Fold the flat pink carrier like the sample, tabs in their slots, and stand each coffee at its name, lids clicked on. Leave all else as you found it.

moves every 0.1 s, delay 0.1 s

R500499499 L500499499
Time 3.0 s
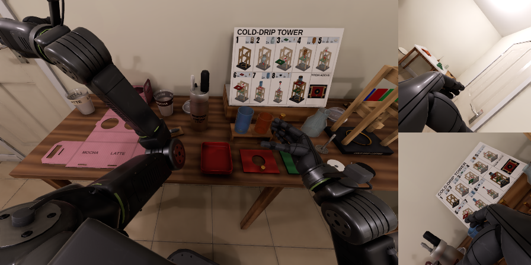C546 R544566316420496559559504580081t513490603i518589604m503590605r489590602l476588586e584622221 L410516349459493591591507541081t513510603i518411604m503410605r489410602l476412586e475592317 E522545

R500497499 L500497499
R500492499e500492500 L500492499e500493500
R499484499e500484500 L499484499e500485499
R499475499e500476500 L499475499e500476500
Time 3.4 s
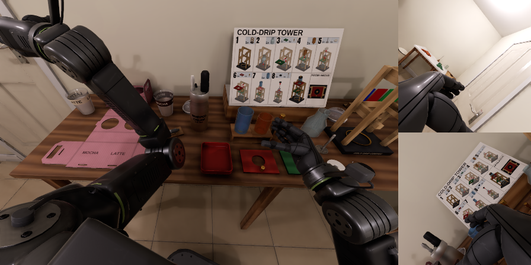C546 R544566316420496559559505580081t513490603i518589604m503590605r489590602l476588586e584621222 L410515349459493591591507541081t513510603i518411604m503410605r489410602l476412586e475592317 E522545

R499468499e501472504 L499468498e500470502
R500467499e501471504 L500467498e500468502
R500468499e501471503 L500468499e500469502
R500470499e500472502 L500470499e500471501
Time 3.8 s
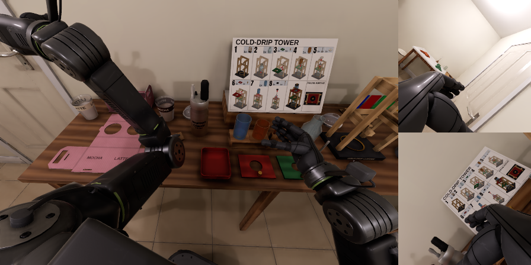C546 R544565316420496559559505580081t513490603i518589604m503590605r489590602l476588586e585621223 L410514349459493591591507541081t513510603i518411604m503410605r489410602l476412586e475590318 E522545

R500472499e500473501 L500472499e500473500
R500472499e500473501 L500473498e500474500
R500474499e500473499 L500474499e500475499
R499474499e500473499 L500474499e500475499
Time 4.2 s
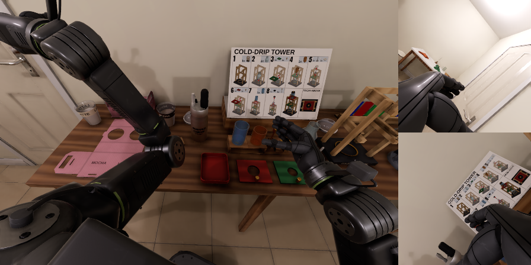C546 R544565316420496559559504580081t513490603i518589604m503590605r489590602l476588586e585621223 L410514349459493591591507541081t513510603i518411604m503410605r489410602l476412586e475590318 E522545

R499475499e500474497 L499475499e501476498
R499479499e499475494 L499480498e501480496
R500487499e499483494 L499487498
hold
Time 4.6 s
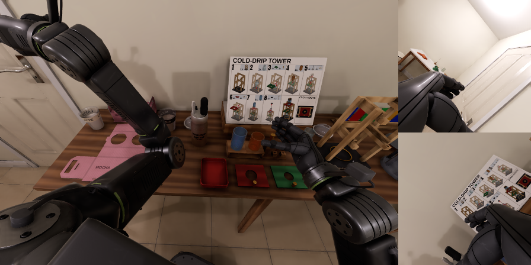C546 R544566316420496559559504580081t513490603i518589604m503590605r489590602l476588586e584622222 L410515349459493591591507541081t513510603i518411604m503410605r489410602l476412586e475592318 E522545

L500498499
R500499499
hold
hold
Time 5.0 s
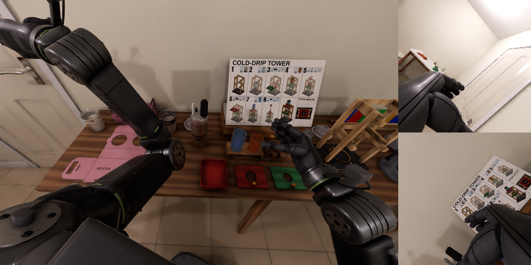C546 R544567316420496559559504580081t513490603i518589604m503590605r489590602l476588586e584622221 L410516349459493591591507541081t513510603i518411604m503410605r489410602l476412586e475592317 E522545

hold
B500501501
B500508504
B499518510
B499529516
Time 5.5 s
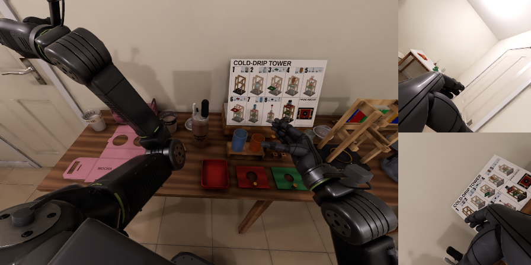C546 R544567316420496559559505580081t513490603i518589604m503590605r489590602l476588586e584622221 L410515349459492591591507541081t513510603i518411604m503410605r489410602l476412586e475592317 E522545

B498538522
B497547527
B496555531
B496561534
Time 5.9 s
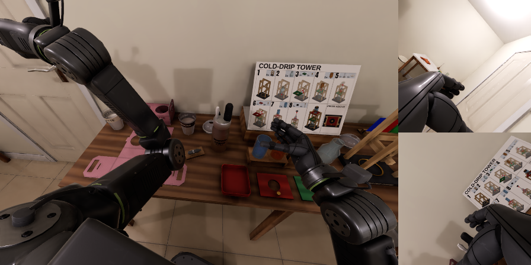C546 R544567316420496559559505580081t513490603i518589604m503590605r489590602l476588586e583622221 L410516349459493591591507541081t513510603i518411604m503410605r489410602l476412586e474592317 E522545

B496566536
B496568538
B496569539
B495568539
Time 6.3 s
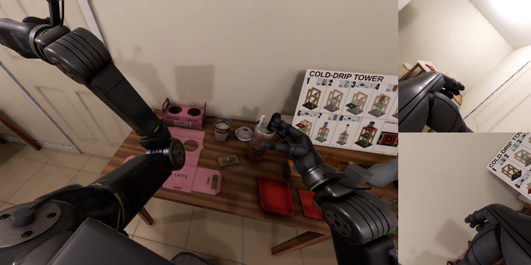C546 R544567316420496559559505580081t513490603i518589604m503590605r489590602l476588586e584622221 L410516349459493591591507541081t513510603i518411604m503410605r489410602l476412586e475592317 E522545

B495566537
B496562535
B497556531
B498548527
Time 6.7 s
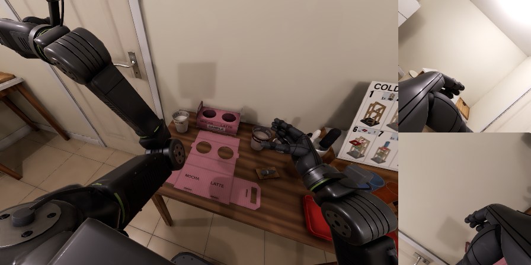C546 R544567316420497559559504580081t513490603i518589604m503590605r489590602l476588586e585622221 L410516349459493591591507541081t513510603i518411604m503410605r489410602l476412586e476592317 E522545

B498539522
B498529517
B499519511
B500509505
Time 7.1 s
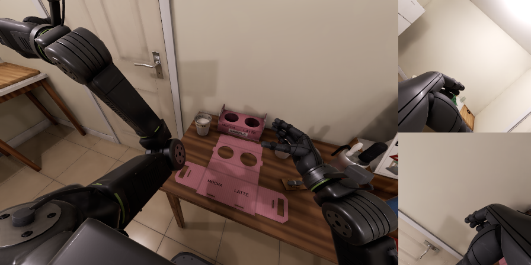C546 R545567315420497559559504580081t513490603i518589604m503590605r489590602l476588586e586622220 L411516349459493591591507541081t513510603i518411604m503410605r489410602l476412586e478592316 E522545

hold
hold
hold
hold
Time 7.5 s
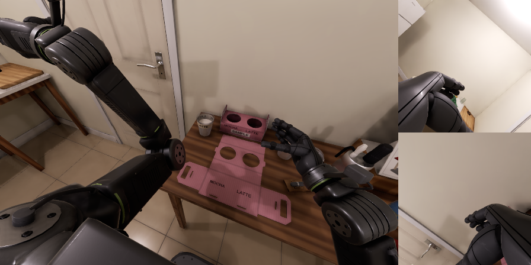C546 R544567316420496559559505580081t513490603i518589604m503590605r489590602l476588586e584622221 L410516349459493591591507541081t513510603i518411604m503410605r489410602l476412586e475592317 E522545

hold
hold
hold
hold
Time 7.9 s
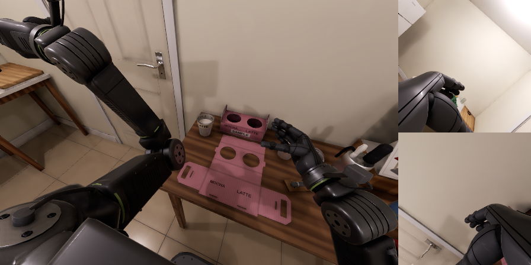C546 R544567316420496559559504580081t513490603i518589604m503590605r489590602l476588586e584622221 L410516349459493591591507541081t513510603i518411604m503410605r489410602l476412586e475592317 E522545

hold
L500496498499497504500
L501490497496492510500
L504482496493486519500
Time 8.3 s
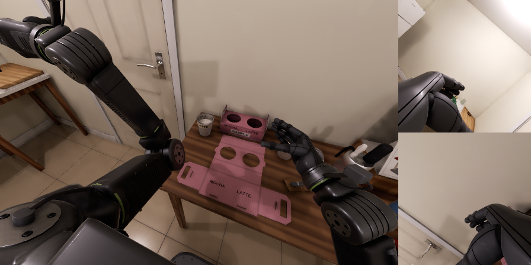C546 R544567316420496559559504580081t513490603i518589604m503590605r489590602l476588586e584622221 L410515349457492590589511544081t513510603i518411604m503410605r489410602l476412586e474593317 E522545

L511474495489479529500
L523465497486473540500
L542460502483468551500e458521493
L567461511480463563500e450523489
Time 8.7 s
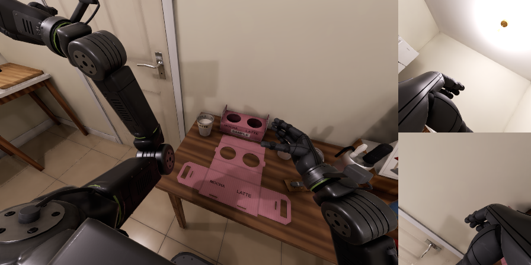C546 R544567316420496559559504580081t513490603i518589604m503590605r489590602l476588586e584622221 L416504348438483576561550561081t513510603i518411604m503410605r489410602l476412586e464598316 E522545

L596473525477460575500e443524484
L624498542474458586500e434522480
L645539561472457596500e428518476
L653594576471458605500e423511473
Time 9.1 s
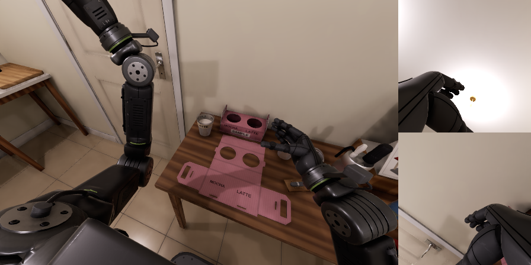C546 R544567316420496559559504580081t513490603i518589604m503590605r489590602l476588586e584622221 L453499358440442555466581548081t513510603i518411604m503410605r489410602l476412586e444606311 E522545

L648638580469475608500e423496478
L629644565460506592500e434476495
L610628538443531565500e454460514
L598612505427540541500e475454526
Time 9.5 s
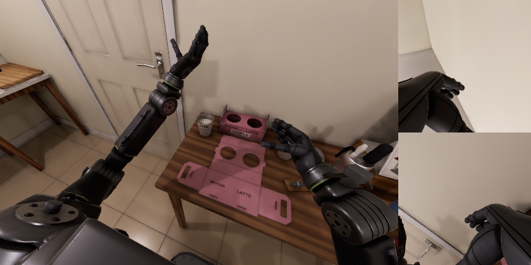C546 R544567316420496559559504580081t513490603i518589604m503590605r489590602l476588586e584622221 L502541381510438578404516525081t513510603i518411604m503410605r490410602l476412586e424602307 E522545

L585608478420535530500e489453530
L565608460420525528500e495454529
L539604451425514530500e497456526
L513594450433504531500e498459522
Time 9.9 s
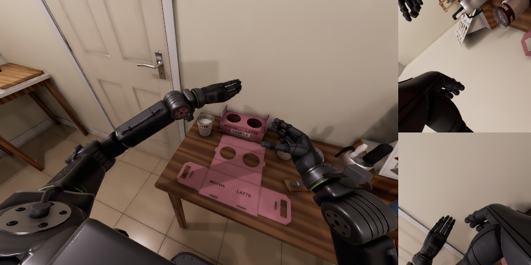C546 R544567316420496559559505580081t513490603i518589604m503590605r489590602l476588586e584622221 L527580373545527585411516542081t513510603i518411604m503410605r490410602l476412586e422589315 E522545

L494580453443497531500e499465517
L482564459454493528500e500471513
L478548467465491524500e500478509
L481532476476492518500e500484506
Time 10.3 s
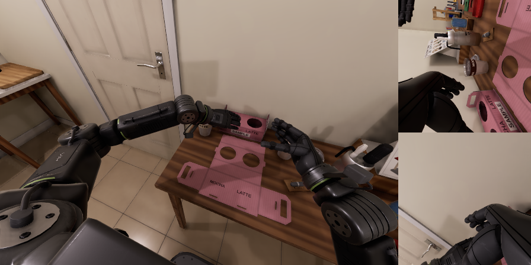C546 R544567316420496559559504580081t513490603i518589604m503590605r489590602l476588586e584622221 L524604359526577559406508532081t513510603i518411604m503410605r490410602l476412586e421581319 E522545

L487518485485495511500
L493508492
L498502496497499502500
hold
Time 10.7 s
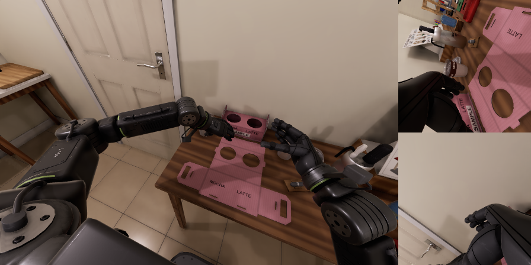C546 R544567316420496559559504580081t513490603i518589604m503590605r489590602l476588586e584622221 L519612354512588546403501525081t513510603i518411604m503410605r490410602l476412586e421577321 E522545

hold
L500499499
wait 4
L500499498
hold
hold
L499499499
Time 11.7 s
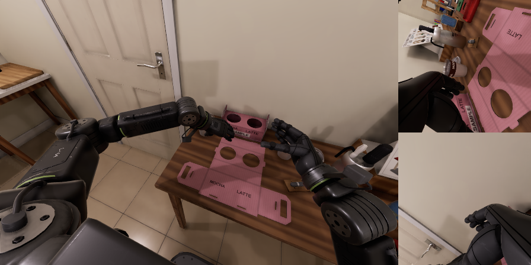C546 R544567316420496559559504580081t513490603i518589604m503590605r489590602l476588586e584622221 L519611354512588545403500525081t513510603i518411604m503410605r490410602l476412586e421577321 E522545

hold
hold
R498499499500499499500
R491500500501496497500
R479501501501491493500
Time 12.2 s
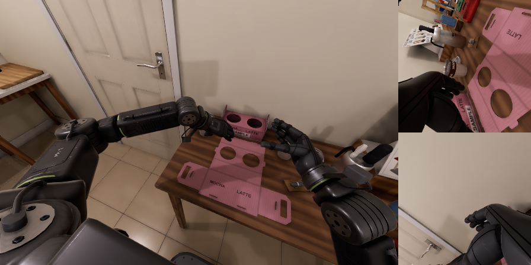C546 R544567316419497559559504581081t513490603i518589604m503590605r489590602l476588586e585621222 L519611354512588545403500525081t513510603i518411604m503410605r490410602l476412586e421577321 E522545

R465503502502484488500
R453507502502478482500e529478529
R446515500502473476500e537468534
R447526497502471471500e543458536
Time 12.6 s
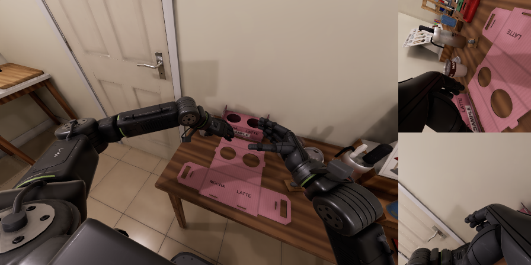C546 R532569316410508543543495590081t513490603i518589604m503590605r489590602l476588586e592616230 L519611354512588545403500525081t513510603i518411604m503410605r490410602l476412586e421577321 E522545

R455538494501470468500e546448534
R471549494499471465500e547439531
R492557495497474464500e547431525
R516561499495479465500e544426517
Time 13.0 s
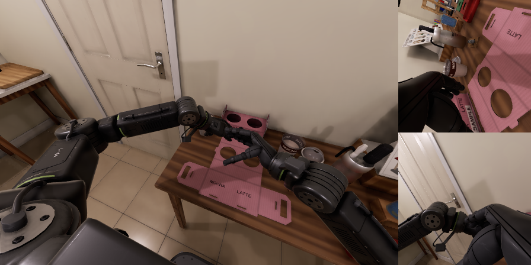C546 R517582314410541512507485599081t513490603i518589604m503590605r489590602l476588586e607598240 L519611354512588545403500525081t513510603i518411604m503410605r490410602l476412586e421577321 E522545

R540559503494485467500e540424507
R561553507494492470500e534425498
R576542509494498474500e529430489
R585531509495503478500e523437483
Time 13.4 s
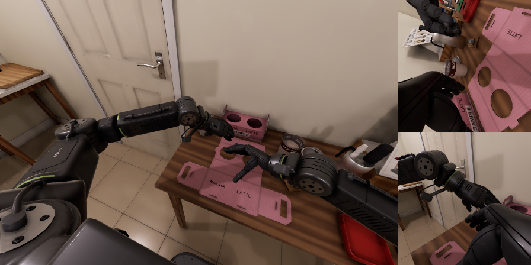C546 R530603315430571495486494599081t513490603i518589604m503590605r489590602l476588586e619574240 L519611354512588545403500525081t513510603i518411604m503410605r490410602l476412586e421577320 E522545

R586521508497506482500e517447480
R581512505498507486500e513457477
R570506503499508489500e509467479 L500499499
R555502501500507492500e506476483
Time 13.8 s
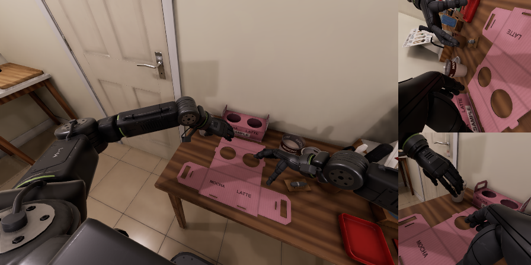C546 R558611317445583496492500600081t513490603i518589604m503590605r489590602l476588586e624558232 L519611354512588545403500525081t513510603i518411604m503410605r490410602l476412586e421577320 E522545

R538501500500505495500e503485490
R521500499500503497500
hold
hold
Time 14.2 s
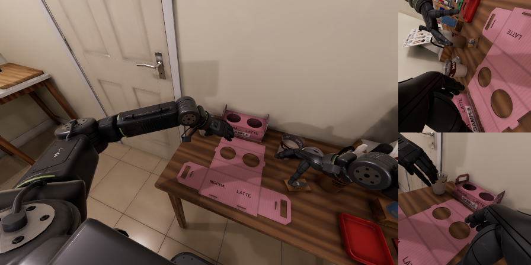C546 R571611318450586499497500600081t513490603i518589604m503590605r489590602l476588586e625554229 L519611354512588545403500525081t513510603i518411604m503410605r490410602l476412586e421577321 E522545

hold
hold
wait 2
R498499499
hold
